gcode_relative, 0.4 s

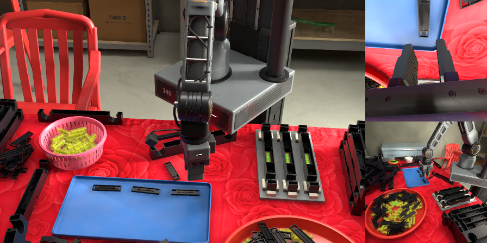R 382 239 78, 0 1 -100, -60 -80 -1, 29. Base. Camera 1058 826 866, -60 -55 -58, -68 73 0

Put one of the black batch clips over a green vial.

G91 G1 X16.5 Y-6.8 Z-23.2 A-0.1 B0.4 C-11.2 S29.2
